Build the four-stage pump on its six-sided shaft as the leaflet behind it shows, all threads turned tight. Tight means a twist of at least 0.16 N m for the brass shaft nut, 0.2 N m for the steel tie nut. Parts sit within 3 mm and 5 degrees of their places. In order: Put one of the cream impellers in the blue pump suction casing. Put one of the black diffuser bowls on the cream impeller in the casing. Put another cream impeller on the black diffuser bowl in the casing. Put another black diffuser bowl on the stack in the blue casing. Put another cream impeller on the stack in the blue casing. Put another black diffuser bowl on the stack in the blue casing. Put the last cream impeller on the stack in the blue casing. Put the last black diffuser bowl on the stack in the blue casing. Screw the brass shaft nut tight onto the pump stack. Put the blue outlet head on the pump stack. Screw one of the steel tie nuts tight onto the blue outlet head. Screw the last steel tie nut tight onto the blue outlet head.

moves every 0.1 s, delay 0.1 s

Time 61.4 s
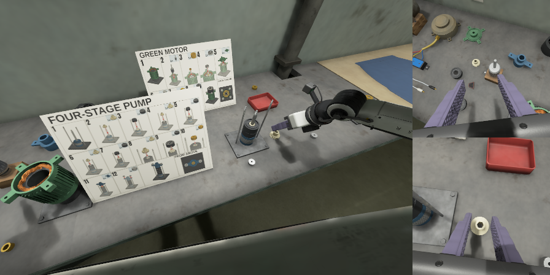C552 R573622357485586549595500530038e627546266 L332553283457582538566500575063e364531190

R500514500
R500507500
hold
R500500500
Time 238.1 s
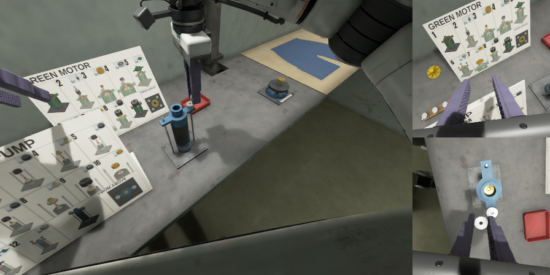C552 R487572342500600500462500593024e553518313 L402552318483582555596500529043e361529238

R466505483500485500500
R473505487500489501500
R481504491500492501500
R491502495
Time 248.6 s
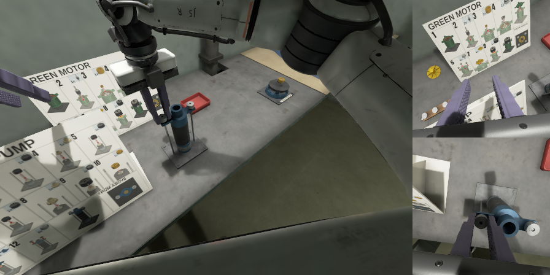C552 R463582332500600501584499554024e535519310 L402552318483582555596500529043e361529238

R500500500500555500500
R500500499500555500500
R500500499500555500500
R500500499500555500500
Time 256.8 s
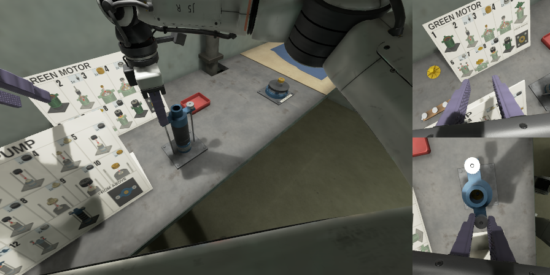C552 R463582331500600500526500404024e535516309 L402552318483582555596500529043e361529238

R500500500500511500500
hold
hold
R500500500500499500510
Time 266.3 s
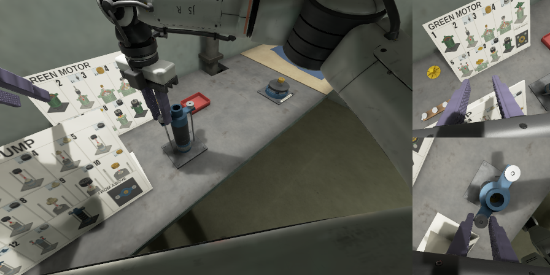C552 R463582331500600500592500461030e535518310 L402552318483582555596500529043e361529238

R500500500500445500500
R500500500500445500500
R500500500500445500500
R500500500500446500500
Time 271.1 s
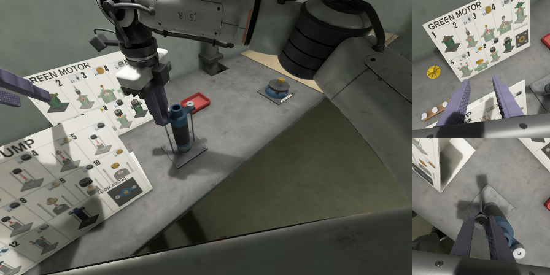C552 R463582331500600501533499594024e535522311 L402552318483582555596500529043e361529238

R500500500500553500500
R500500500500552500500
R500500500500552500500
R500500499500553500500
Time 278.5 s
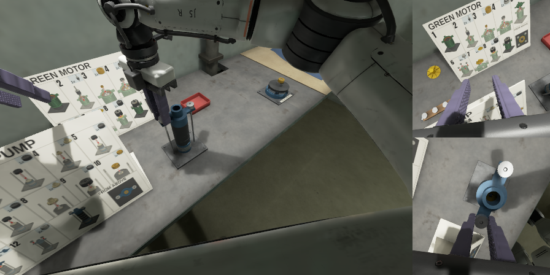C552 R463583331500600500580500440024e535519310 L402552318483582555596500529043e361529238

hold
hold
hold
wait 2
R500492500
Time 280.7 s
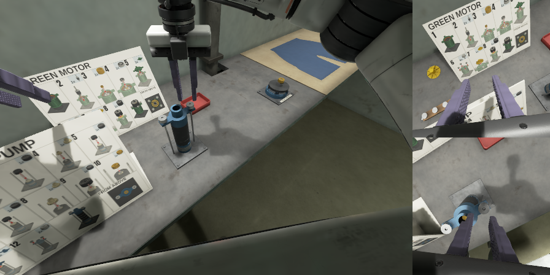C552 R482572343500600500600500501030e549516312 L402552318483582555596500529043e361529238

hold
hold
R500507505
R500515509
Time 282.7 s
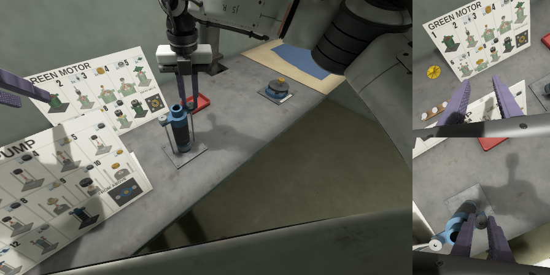C552 R483583347500600500600500504024e550521313 L402552318483582555596500529043e361529238

R500500500500535500500
R500500500500539500500
R500500500500539500500
R499500500500539500500
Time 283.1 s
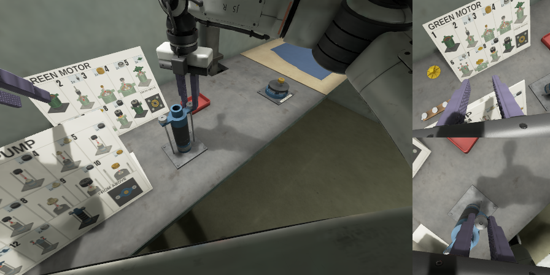C552 R483583347500600500592500460025e550521313 L402552318483582555596500529043e361529238

R499500500500530500500
R499500500500515500500
hold
hold
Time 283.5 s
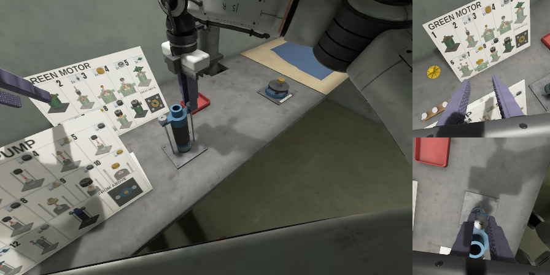C552 R483583347501600500568500427024e549520313 L402552318483582555596500529043e361529238

R499500500500500500510
R499500500500500500506
hold
hold
hold
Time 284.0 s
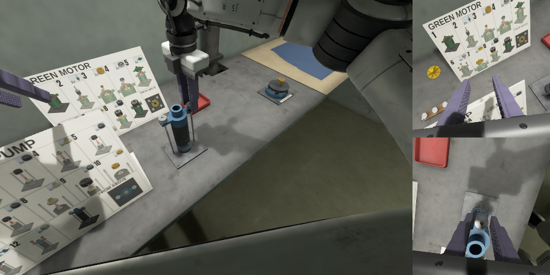C552 R483583347501600500568500426032e549520313 L402552318483582555596500529043e361529238

hold
hold
hold
R500492500
R501483500
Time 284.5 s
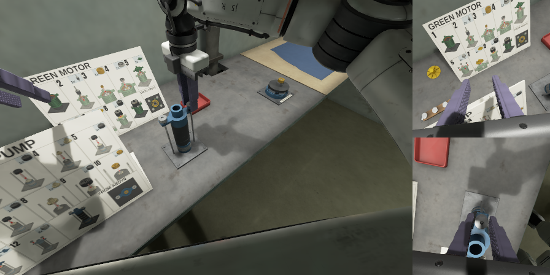C552 R483583347501600500568500426030e549520313 L402552318483582555596500529043e361529238

R502472498
R504466494500500500534
R512468483e516480495
R519474471e529482495
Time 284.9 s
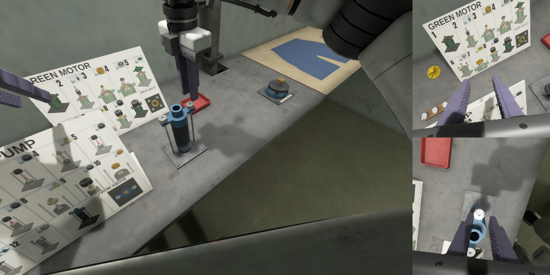C552 R484572346500600500568500426030e550515312 L402552318483582555596500529043e361529238

R522480467e532487495
R521484469e529490495
R517489476
R511493483
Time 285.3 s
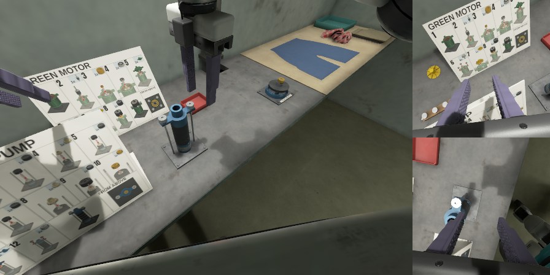C552 R492562333500600501568501426064e562508310 L402552318483582555596500529043e361529238

R506497491
hold
hold
hold
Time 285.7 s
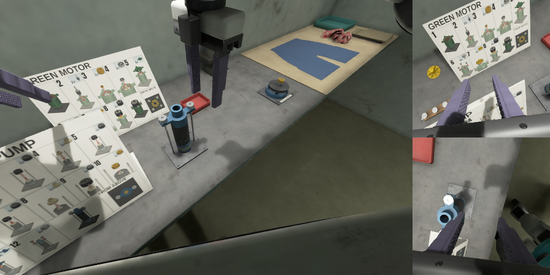C552 R496560328500600500568500426064e566507309 L402552318483582555596500529043e361529238

hold
hold
hold
hold
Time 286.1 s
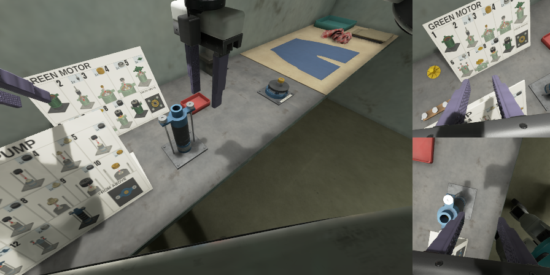C552 R495560328501600500568500426064e566507309 L402552318483582555596500529043e361529238

hold
hold
hold
hold
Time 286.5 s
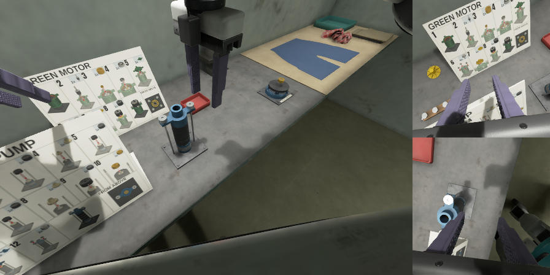C552 R495560328501600500568500426064e566507309 L402552318483582555596500529043e361529238

done
